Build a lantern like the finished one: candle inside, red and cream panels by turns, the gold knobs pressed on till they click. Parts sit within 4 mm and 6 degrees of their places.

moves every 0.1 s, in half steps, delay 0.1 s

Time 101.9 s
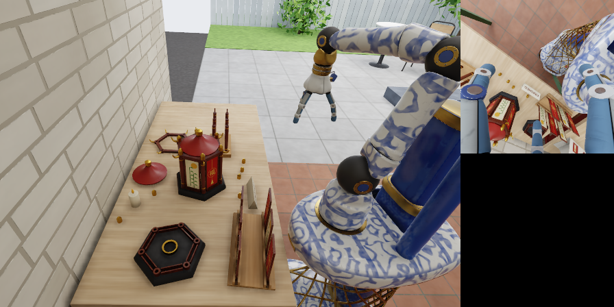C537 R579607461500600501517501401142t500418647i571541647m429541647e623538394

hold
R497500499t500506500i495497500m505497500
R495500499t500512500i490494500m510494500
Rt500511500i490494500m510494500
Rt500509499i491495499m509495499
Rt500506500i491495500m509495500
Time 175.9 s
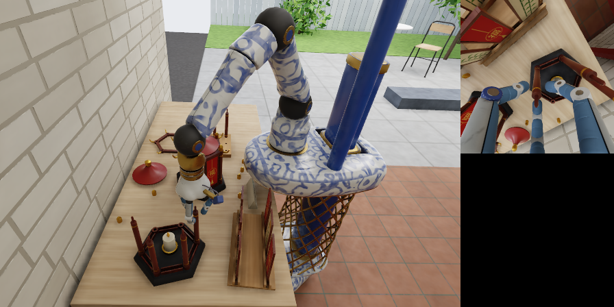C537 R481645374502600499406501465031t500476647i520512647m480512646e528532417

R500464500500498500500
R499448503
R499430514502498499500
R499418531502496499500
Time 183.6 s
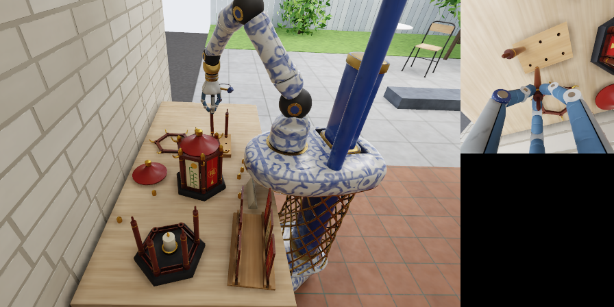C537 R482642524500600500424500435010t500489646i512506646m487507646e516527471

R440480410
R435480410498500501500e497496448
R434480411
R432480413
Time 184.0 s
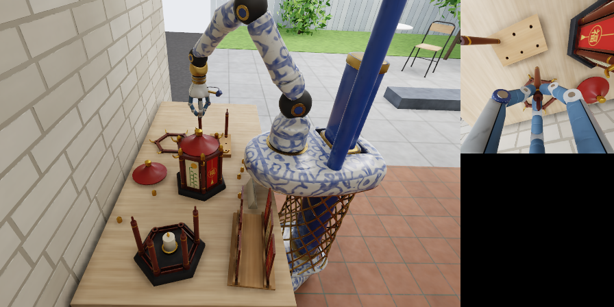C537 R469638505499600500424500435010t500489646i512506646m487507646e516526460

R433482414t500511494i484493490m517492490
R433484414499500503500
R432484413
R434484412
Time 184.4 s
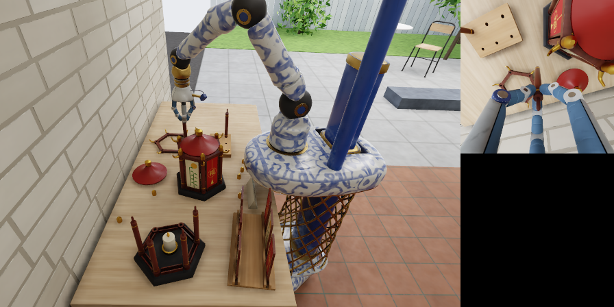C537 R454634486499600500424499435010t500489646i512507646m487507646e514527452

R436486408
R445490403
R454494399498500504500e492514456
R466500395
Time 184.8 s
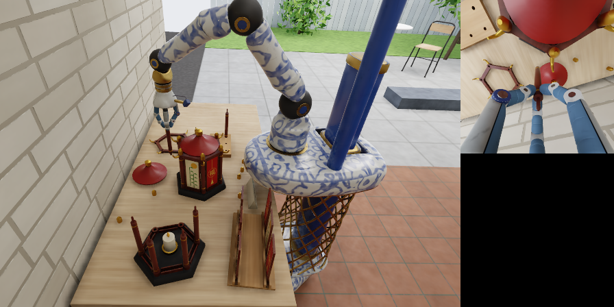C537 R443632468499600500424499435010t500489646i512507646m487507646e512530446

R478502392
R489506391
R499510389
R506512389499500503500
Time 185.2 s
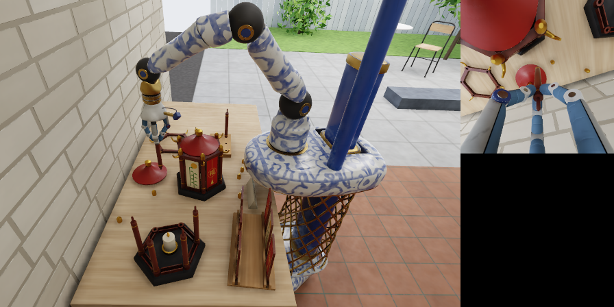C537 R439633442498600499424498435010t500489646i512507646m487507646e512533433

R512512391
R514514390e515512451
R514514390e514516450
R514514390e514516452
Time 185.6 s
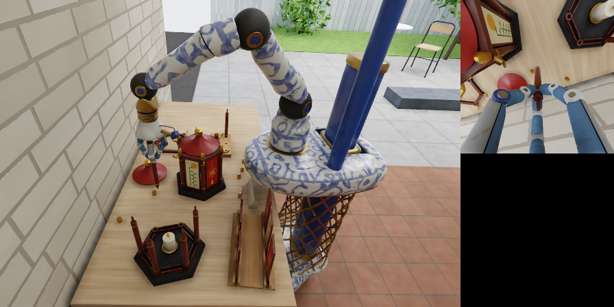C537 R442636421497600500424497435010t500489646i512507646m487507646e515534426

R514512394e510518454
R513510404
R509510418
R506508443
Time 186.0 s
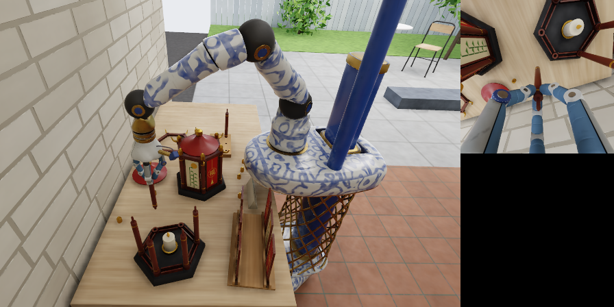C537 R444639399497600500424498435010t500489646i512507646m487507646e517538416

R503504466
R502502485
hold
hold
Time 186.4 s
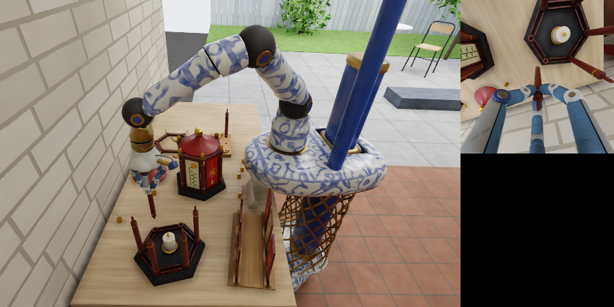C537 R445640393497600499424497435010t500489646i512507646m487507646e517541412

hold
hold
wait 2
R502502485501498502500
R508506470
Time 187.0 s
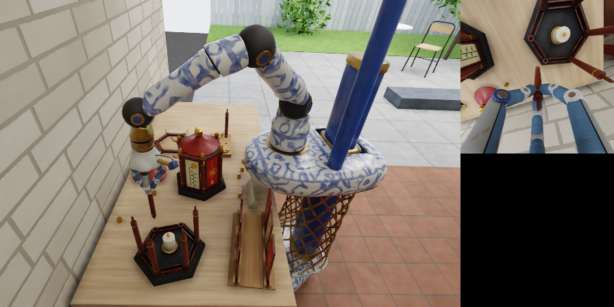C537 R445640393497600499424497435010t500489646i512507646m487507646e518541412

R509508464501500502500
R509506469
R506506478501500502500
R505508485
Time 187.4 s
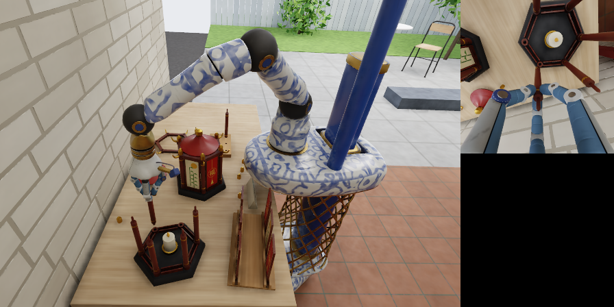C537 R447641386496600500424497435010t500489646i512507646m487507646e519543409

R502514492
R501518497
R500520500
R501518502
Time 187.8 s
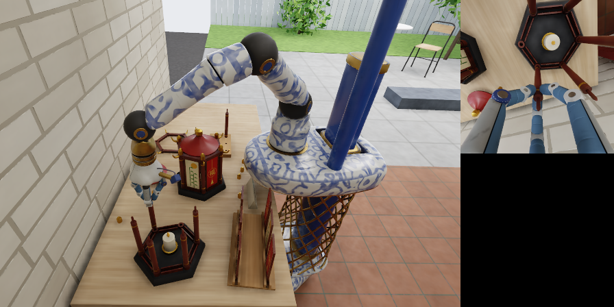C537 R447644384495600500424497435010t500489646i512507646m487507646e518544408

R501510502
Rt500510495i484493491m518492489
R500500500
hold
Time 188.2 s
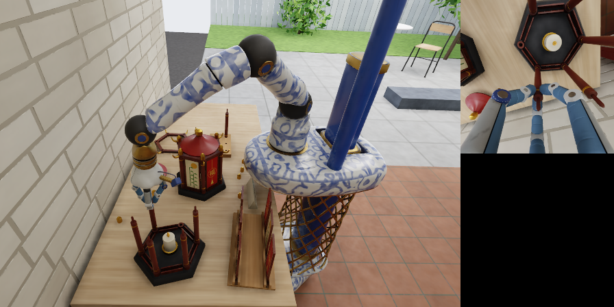C537 R447646384496600500424497435010t500489646i512507646m487507646e518545408

Rt500508496i487494493m514494492
Rt500503499i496498498m505498498
Rt500499500i501500500m499500500
Rt500499500i501501500m499500500
Rt500498500i501501500m499501500
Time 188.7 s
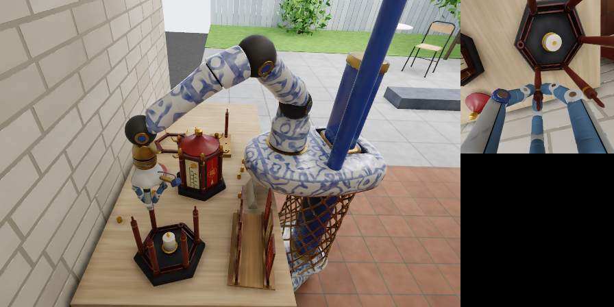C537 R447647384495600500424497435013t500487646i513507646m486508647e518545408

Rt500498500i501501500m499501500
Rt500493500i505503500m496503500
Rt500491500i507504500m493504500
Rt500492500m495503500
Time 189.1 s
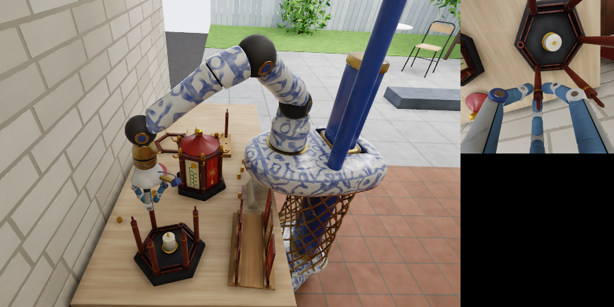C537 R447647384495600500424497435024t500481646i517510646m482511647e518545408

Ri503502500
Rm499500500
hold
hold
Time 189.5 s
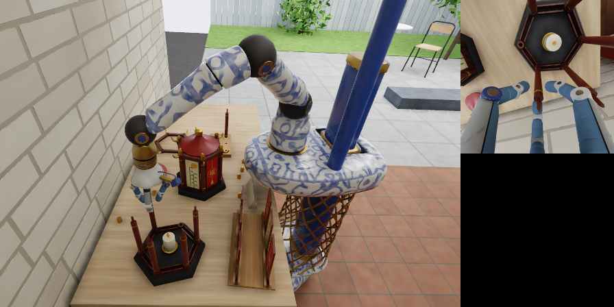C537 R447647384495600500424497435031t500476646i520512646m479512647e518545408

hold
hold
R500490500
R500478500
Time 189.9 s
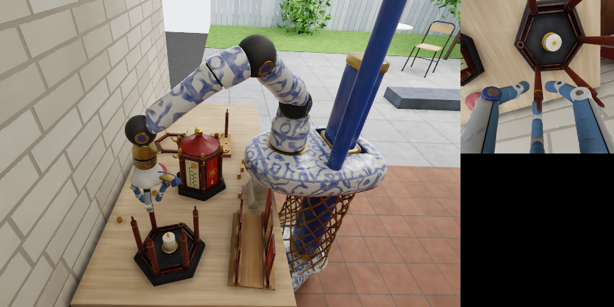C537 R447646384496600500424497435031t500476646i520512646m479512647e518545408

R501460502
R501444506
R507426524e525464522
R513418546e531454533
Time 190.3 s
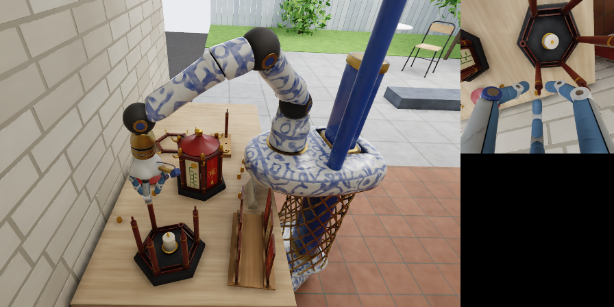C537 R448634386495600500424496435031t500476646i520512646m479512647e522539411

R519422568499502498500e535446547
R523432586
R529446599501504497500
R532458604
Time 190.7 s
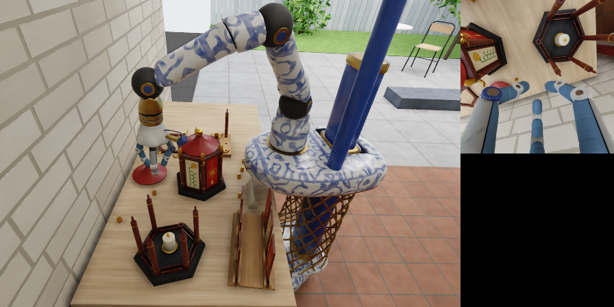C537 R453620404495600499423496436031t500476646i520512646m479512647e529527423

R533468606501504497500
R533476611501504497500
R533484611501504497500
R536490611502504499500
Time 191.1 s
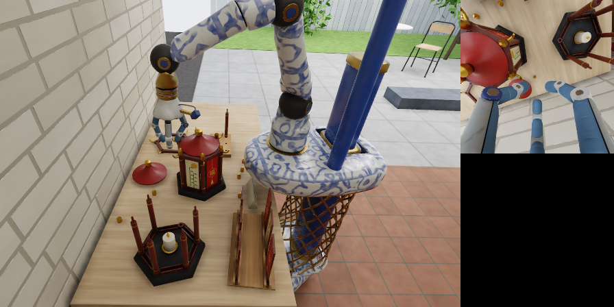C537 R459615423496600499422496438031t500476646i520512646m479512647e535521433

R536496611503504498500
R537500613502506496500
R537506610501506497500
R537510610501504497500
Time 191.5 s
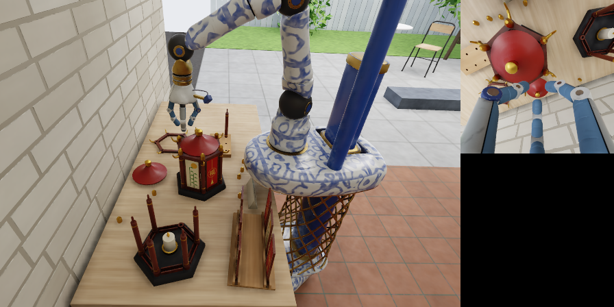C537 R467614450497600499419497441031t500476646i520512646m479512647e542515448

R539516609501504497500
R538520608502506499500
R542524606502506499500
R542528606502504499500e493502509
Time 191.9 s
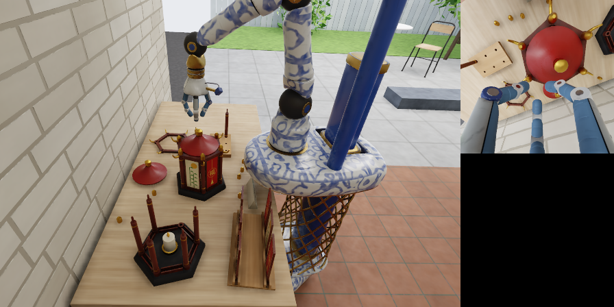C537 R476618473497600499417497444031t500476646i520512646m479512647e545514454

R542532603501504497500
R541534601502504496500
R542534603503504498500
R544536602502504499500
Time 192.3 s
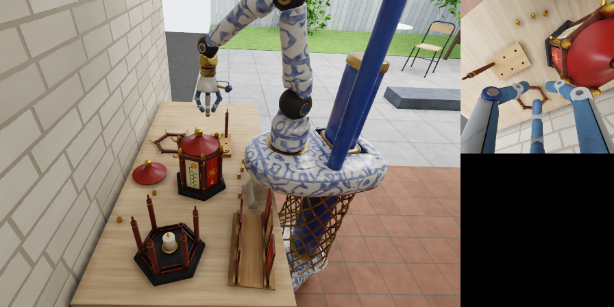C537 R484625492499600499416499446031t500476646i520512646m479512647e541515455

R544536602502504499500
R544536602502504499500
R544534602502504499500
R543532600
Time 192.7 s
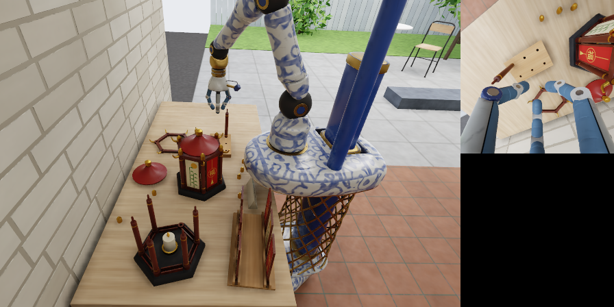C537 R494633514499600499414499448031t500476646i520512646m479512647e531519460

R538528591e453528546
R533522578e463526543
R524516556e476518535
R515510533e488510523
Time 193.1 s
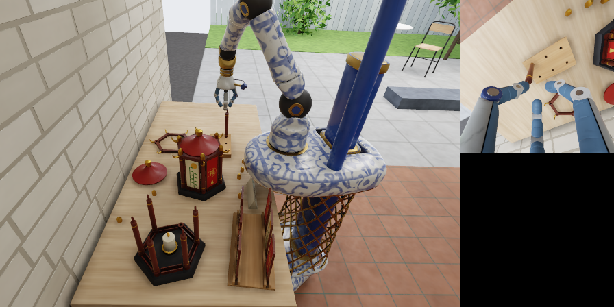C537 R502639533499600499414499449031t500476646i520512646m479512647e520525472

R506504515e496504509
Re498502501
hold
hold
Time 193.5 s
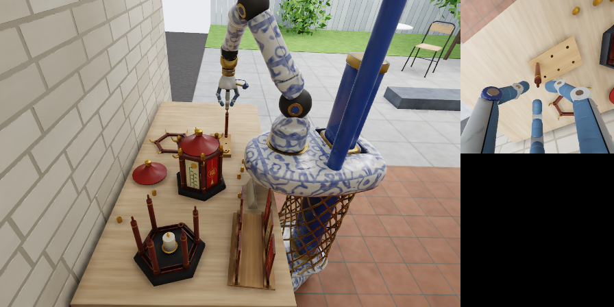C537 R502639535499600500414499449031t500476646i520512646m479512647e519526473

hold
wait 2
R499514498
R501528497
R501540497
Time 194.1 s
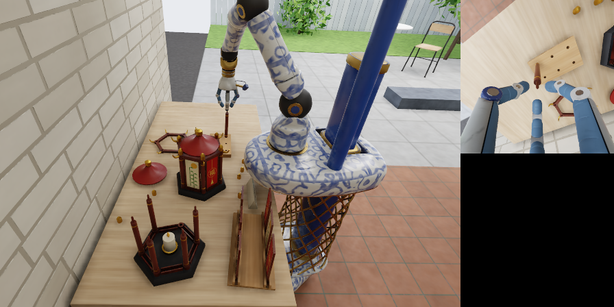C537 R502641535499600500414499449031t500476646i520512646m479512647e519526474

R501544497
R502538499
R502528499
R502514499
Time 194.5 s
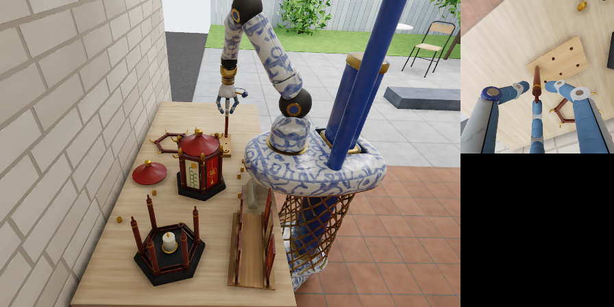C537 R503650535499600500414499449031t500476646i520512646m479512647e514530478

R500504500
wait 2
Rt500502500i498499500m503498500
Rt500505500i496498500m505497500
hold
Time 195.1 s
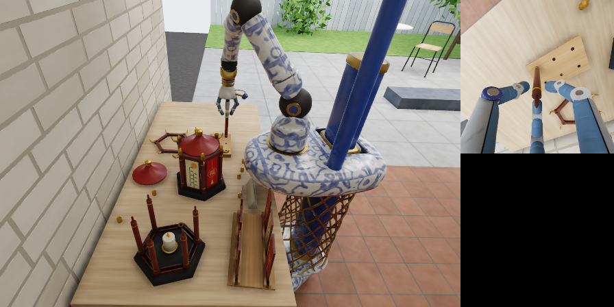C537 R503651535499600500414499449027t500478646i519511646m481511647e514530478

Rt500505500i496498500m505497500
Rt500505500i496497500m505497500
Rt500505500i496497500m505497500
Rt500505500i496497500m505497499
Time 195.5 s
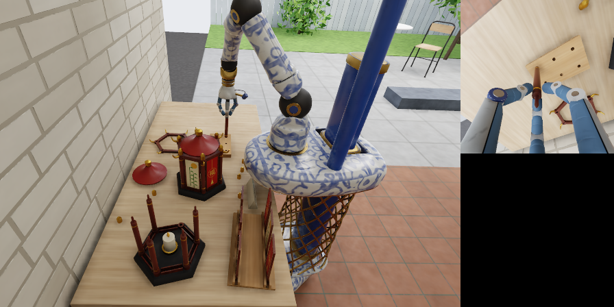C537 R503651535499600500414499449015t500485647i514508647m487507647e514530478

Rt500505500i496498500m505497499
Rt500503499i496498498m505497498
Rt500507496i490494494m511494494
Rt500511493i484491490m516491489
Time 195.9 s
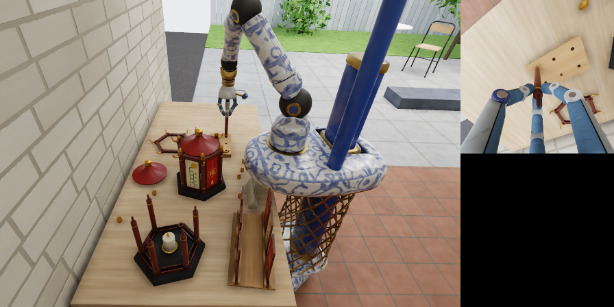C537 R503651535499600500414499449012t500486647i513508647m488507647e514530478

Rt500512493i484491490m517490489
R500498500m516491490
R500490500
R500478500
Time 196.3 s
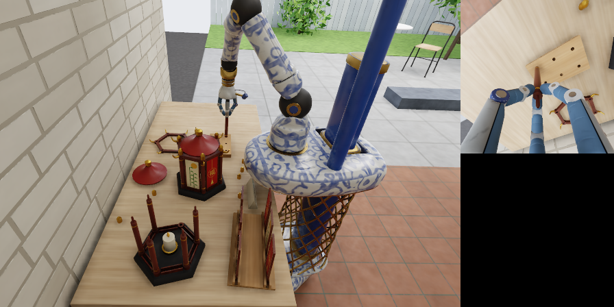C537 R503651535499600500414499449010t500487646i513507646m489506646e514530478

R500470500
R500468500
R500480500
R500492500
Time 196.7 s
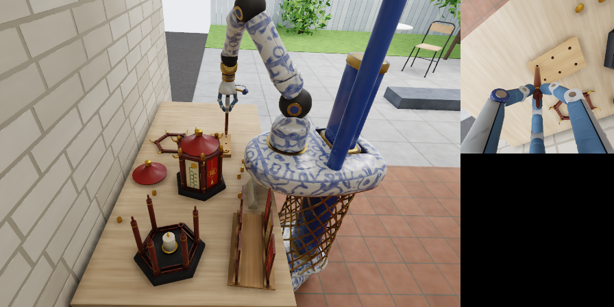C537 R503644535499600500414499449010t500487646i513507646m489506646e517527475

hold
hold
R495498487
R486494473
R469488451
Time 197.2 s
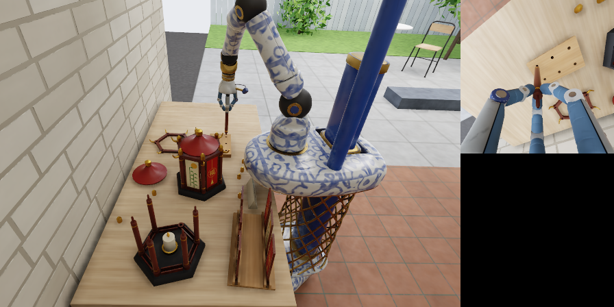C537 R502644533499600500414499449010t500487646i513507646m489506646e518527474

R452484435
R437484426
R426482423e495496445
R420482424
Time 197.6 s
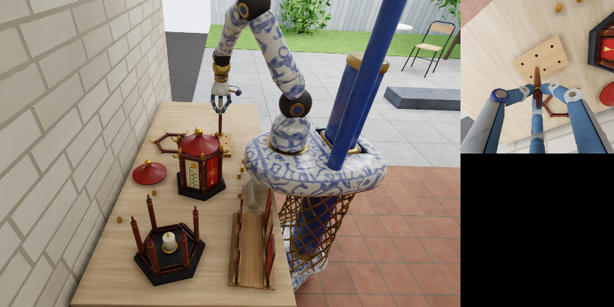C537 R491641519499600500414500449010t500487646i513507646m489506646e519524463

R420484424
R419484427
R421484426
R421484426
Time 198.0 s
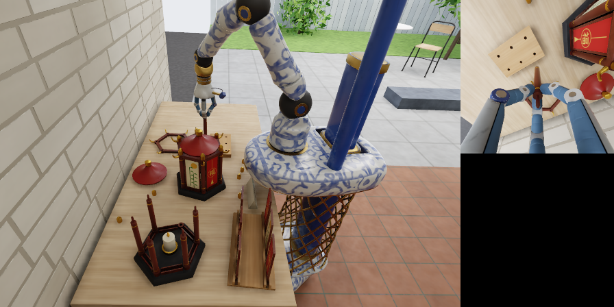C537 R474637503500600500414500449010t500487646i513507646m489506646e517526453

R422484423
R424484422e484518458
R424484419
R429484416
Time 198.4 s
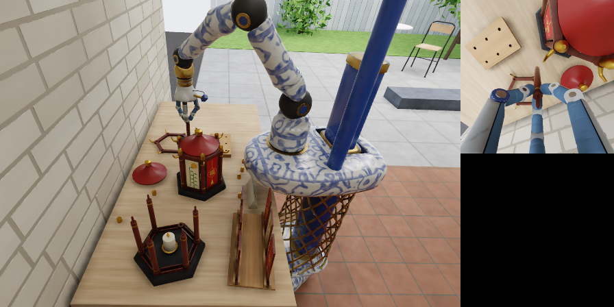C537 R459634488500600500414500449010t500487646i513507646m489506646e514528447

R436486412
R445488407499500503500
R454490402
R469492397e504510456
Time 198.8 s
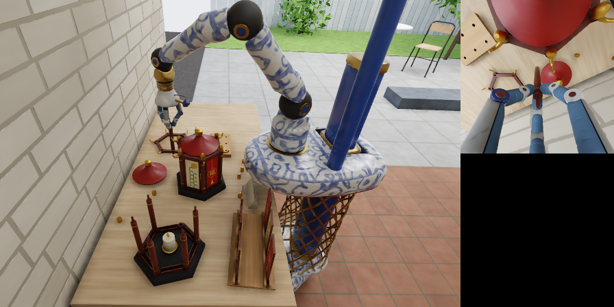C537 R445631469500600500414500449010t500487646i513507646m489506646e512532438

R483496394498500501500e512508453
R500500391e521502457
R516504393e529498459
R528506395e535494461
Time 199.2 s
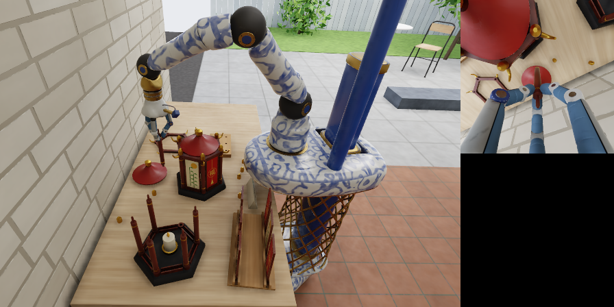C537 R441630447499600500414499449010t500487646i513507646m489506646e514534429

R538510399498500501500e539492463
R546514401
R551516405
R554520407m515491491
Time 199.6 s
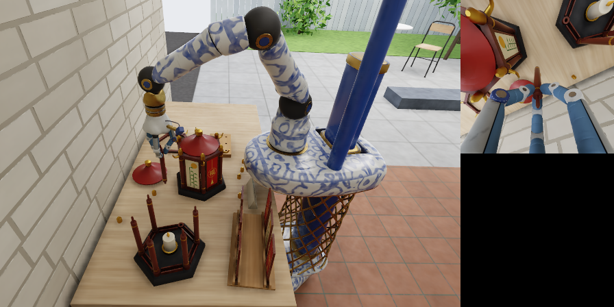C537 R450633422499600499414499449010t500487646i513507646m489506646e524532419

R554522410
R550520419
R542516433
R529514455e520506479
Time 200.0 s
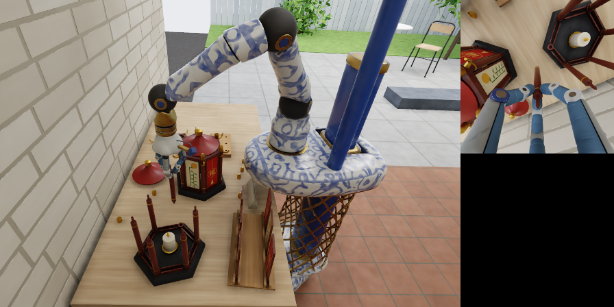C537 R460637405499600499414499449010t500487646i512507646m489506646e530532415

R517510474
R507504489
hold
R500500500
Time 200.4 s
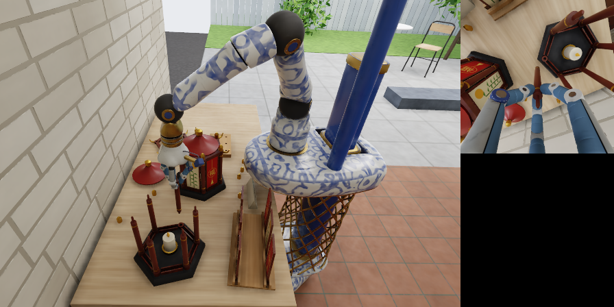C537 R465639399499600499414499449010t500487646i512507646m489506646e533533412

hold
hold
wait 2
R504502486
R508506470501500502500
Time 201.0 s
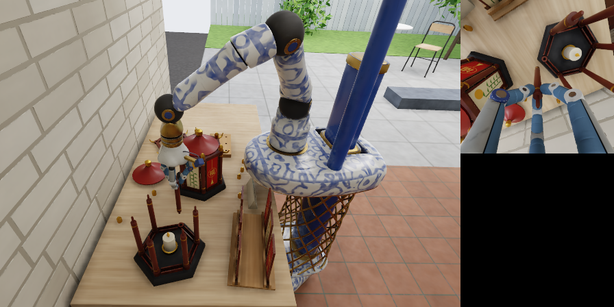C537 R465639398499600499414499449010t500487646i512507646m489506646e533533411

R511508463
R513508467
R509510476
R504510484498498501500
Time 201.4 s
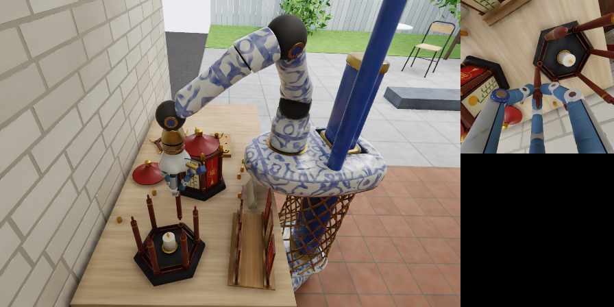C537 R466641392499600500414499449010t500487646i512507646m489506646e534534409

R502514492
R502516499
R500518500
R500518500
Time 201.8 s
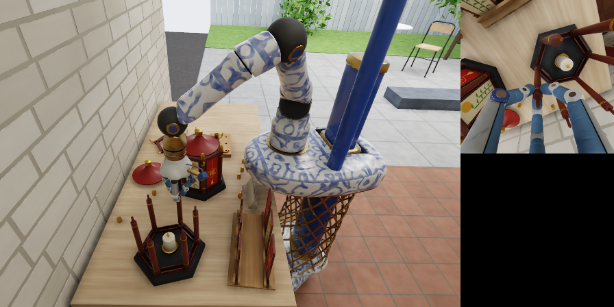C537 R467644390498600499414498448010t500487646i512507646m489506646e533536407

R501512502
hold
hold
hold
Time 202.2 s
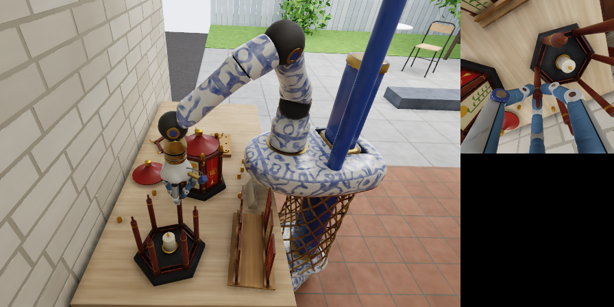C537 R467647390498600499414498448010t500487646i512507646m489506646e533536407

Rt500506497i492495496m507495496
R500500500t500499500i499500500m501500500
Ri501501500m499501500
Rt500499500i501501500m499501500
Rt500498499i502501499m499501499
Rt500497500m498501500
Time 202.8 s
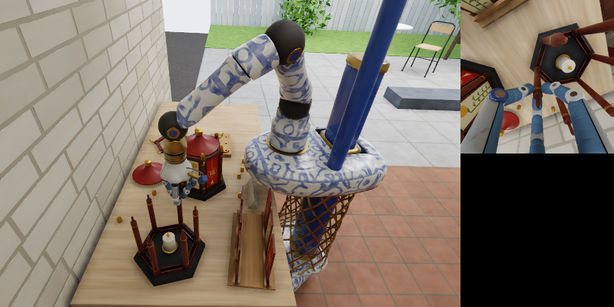C537 R467647390498600499414498448015t500485646i514508647m487507647e533536407

Rt500492500i507504500m492505500
Ri506504501
hold
hold
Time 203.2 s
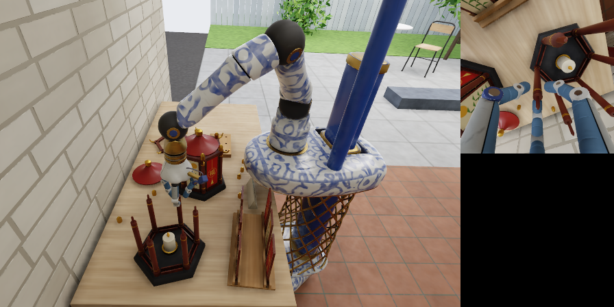C537 R467647390498600499414498448030t500477646i520512647m480512647e533536407

hold
hold
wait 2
R500492500
R500480500
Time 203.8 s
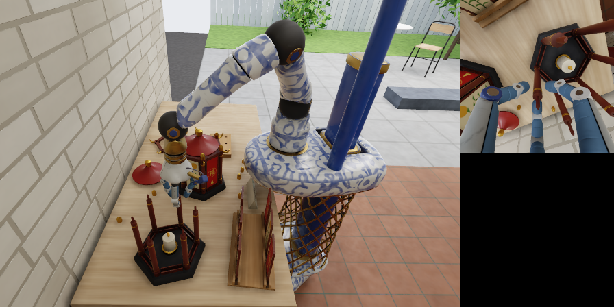C537 R467646390498600499414498448032t500477646i521512647m479512647e533536407

R500462500
R501448497500498500500
R508442486502492499500
R520446474502490499500e529484506
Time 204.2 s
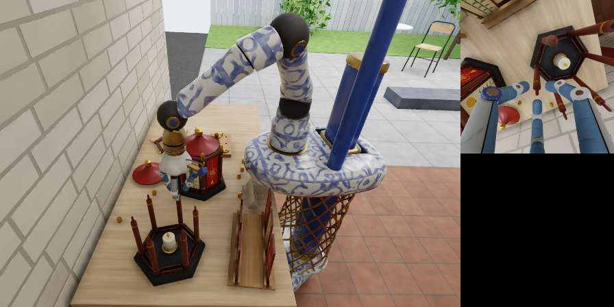C537 R468636389498600499416498446032t500477646i521512647m479512647e536532410

R541460459502486499500
R563474446500484500500
R581490440500480500500
R589502438502478499500
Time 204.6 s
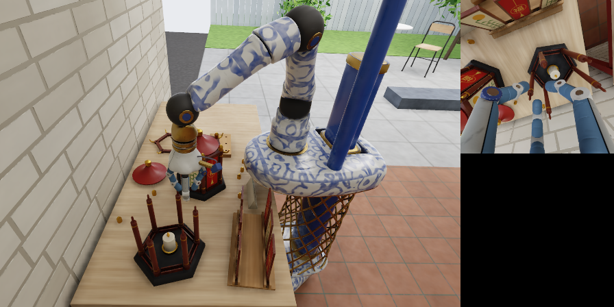C537 R480630378498600499423498437032t500477646i521512647m479512647e545529411

R592512439501478497500
R592518439501478497500
R590526440499478498500e538506482
R584534441499480498500
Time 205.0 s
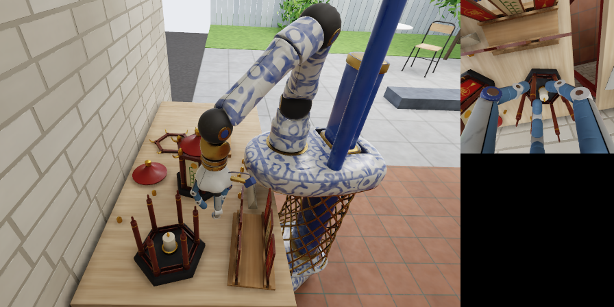C537 R497633367499600500433499426032t500477646i521512647m479512647e552528410

R573540447500482500500
R556540457500486500500
R538530470499490498500
R520520483
